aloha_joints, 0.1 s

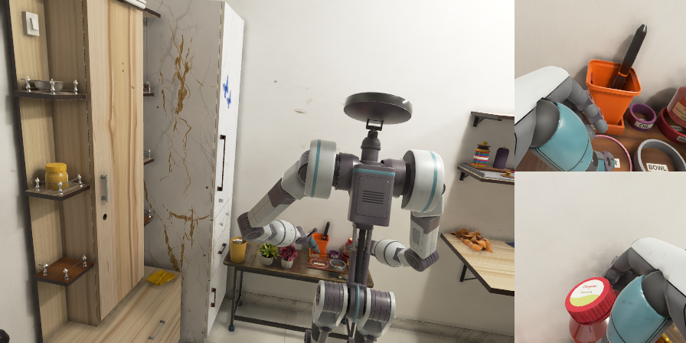R joints 43 18 -38 57 -36 -10 134, 861 -134 637, 51 64 -57, 81 -57 9, 80, tips 20 6 153, 29 104 155, 5 110 155. L joints 40 36 -55 84 9 -21 94, 707 110 642, 19 -64 -74, -96 -29 0, 28, tips 21 -34 154, 29 -82 154, 6 -83 154. Torso joints 514. Base. Camera -1258 239 1629, 96 15 -26, 17 -98 8
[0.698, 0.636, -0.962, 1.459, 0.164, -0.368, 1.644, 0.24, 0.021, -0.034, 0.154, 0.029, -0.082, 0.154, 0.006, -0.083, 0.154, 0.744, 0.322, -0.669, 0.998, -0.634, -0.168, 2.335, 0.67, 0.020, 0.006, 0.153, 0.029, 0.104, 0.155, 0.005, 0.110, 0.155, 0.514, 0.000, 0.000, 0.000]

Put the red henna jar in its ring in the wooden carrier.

[0.698, 0.636, -0.962, 1.460, 0.164, -0.367, 1.644, 0.24, 0.021, -0.034, 0.154, 0.030, -0.082, 0.154, 0.006, -0.083, 0.154, 0.760, 0.338, -0.725, 1.012, -0.603, -0.221, 2.314, 0.55, 0.022, 0.030, 0.152, 0.029, 0.091, 0.154, 0.007, 0.099, 0.154, 0.514, 0.000, 0.000, 0.000]
